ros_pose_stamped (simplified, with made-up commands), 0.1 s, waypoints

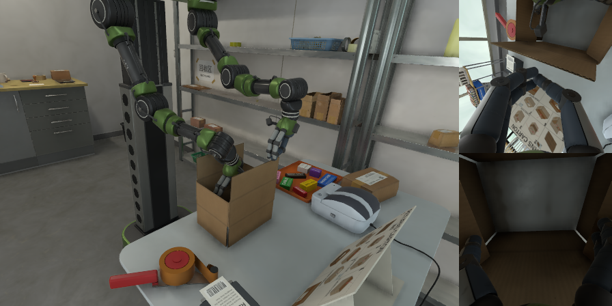R 578 -41 119, 0 1 -100, 4 -100 -1, 126, tips 0 -94 133, 12 95 133, -12 93 135. L 720 11 314, 2 -59 -81, -3 81 -59, 0, tips 0 5 145, 12 -4 146, -12 -4 146. Base. Camera 1181 -697 666, -64 67 -39, 71 70 4
right_pose: {position: {x: 0.5780, y: -0.0408, z: 0.1194}, orientation: {x: -1.000, y: -0.020, z: 0.000, w: 0.003}}
right_gripper: {position: 0.1261}
right_thumb: {thumb_x: 0.0000, thumb_y: -0.0938, thumb_z: 0.1334}
right_index: {index_x: 0.0115, index_y: 0.0950, index_z: 0.1334}
right_middle: {middle_x: -0.0115, middle_y: 0.0932, middle_z: 0.1346}
left_pose: {position: {x: 0.7204, y: 0.0108, z: 0.3140}, orientation: {x: -0.018, y: 0.951, z: -0.309, w: 0.003}}
left_gripper: {position: 0.0000}
left_thumb: {thumb_x: 0.0000, thumb_y: 0.0050, thumb_z: 0.1453}
left_index: {index_x: 0.0115, index_y: -0.0041, index_z: 0.1463}
left_middle: {middle_x: -0.0115, middle_y: -0.0043, middle_z: 0.1464}
base: {forward: 0.0000, left: 0.0000, turn_left: 0.000}

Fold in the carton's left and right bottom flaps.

right_pose: {position: {x: 0.5784, y: -0.0414, z: 0.1265}, orientation: {x: -1.000, y: -0.020, z: -0.001, w: 0.003}}
right_thumb: {thumb_x: 0.0000, thumb_y: -0.0997, thumb_z: 0.1294}
right_index: {index_x: 0.0115, index_y: 0.0994, index_z: 0.1309}
right_middle: {middle_x: -0.0115, middle_y: 0.0992, middle_z: 0.1307}
left_pose: {position: {x: 0.7279, y: 0.0053, z: 0.3130}, orientation: {x: -0.018, y: 0.951, z: -0.309, w: 0.004}}
left_thumb: {thumb_x: 0.0000, thumb_y: 0.0025, thumb_z: 0.1443}
left_index: {index_x: 0.0115, index_y: -0.0021, index_z: 0.1454}
left_middle: {middle_x: -0.0115, middle_y: -0.0018, middle_z: 0.1454}
base: {forward: -0.0002, left: -0.0005, turn_left: 0.000}
